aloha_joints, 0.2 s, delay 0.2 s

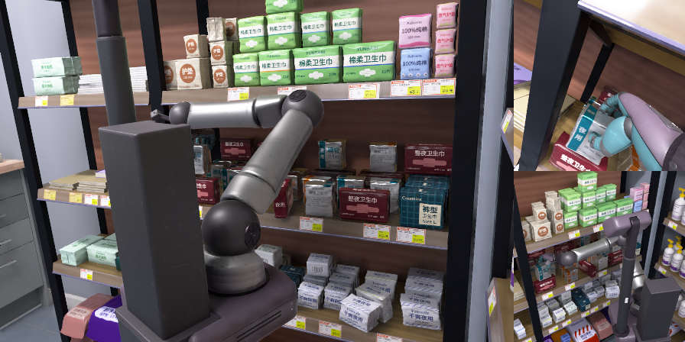R joints -11 56 94 99 -115 71 98, 339 531 1069, 19 41 -89, 82 44 37, 34, tips 16 23 124, 21 71 125, 4 73 125, -12 70 122, -27 71 109. Torso joints 607. Base. Camera -391 -607 1330, 64 73 -25, 74 -67 -7
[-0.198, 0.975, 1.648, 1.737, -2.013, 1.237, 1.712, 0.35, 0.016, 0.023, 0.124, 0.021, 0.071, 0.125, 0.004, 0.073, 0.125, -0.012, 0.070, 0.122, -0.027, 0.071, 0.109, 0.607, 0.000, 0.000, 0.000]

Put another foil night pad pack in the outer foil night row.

[-0.195, 0.961, 1.661, 1.721, -1.991, 1.238, 1.692, 0.17, 0.016, 0.032, 0.122, 0.021, 0.067, 0.124, 0.004, 0.071, 0.124, -0.012, 0.068, 0.122, -0.027, 0.069, 0.109, 0.607, 0.000, 0.000, 0.000]
